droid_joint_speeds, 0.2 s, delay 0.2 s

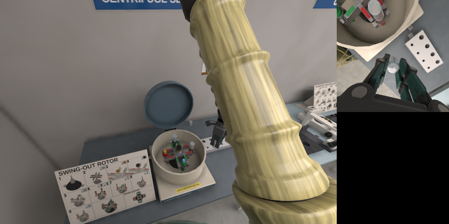R joints 133 -3 -32 125 -116 28 -114, 542 -443 227, 1 0 -100, 54 -84 0, 26. Torso joints 773. Base. Camera 133 -26 855, 75 -23 -62, -29 -96 0

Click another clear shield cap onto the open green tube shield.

[0.25, -0.27, 0.44, 0.26, 0.04, -0.19, -0.27, 0.86, 0.000, 0.000, 0.000, 0.00]
